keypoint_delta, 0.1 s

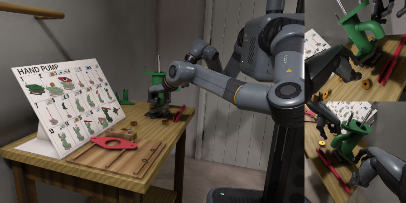R 130 222 1082, 1 100 -8, -100 0 -8, 14, tips 17 25 108, 26 67 109, 6 44 75, -13 40 67. L 33 269 912, -4 97 23, 68 20 -71, 19, tips 17 -20 124, 26 -69 124, 6 -44 75, -13 -40 67. Base. Camera 326, 0 26 97, 100 -1 0

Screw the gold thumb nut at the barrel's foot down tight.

R499500499496500500505500501t500500500i500500500m500500500r500500499 L493501496503501497497499503t500499500i500497501m500500499r500500500 B500500500
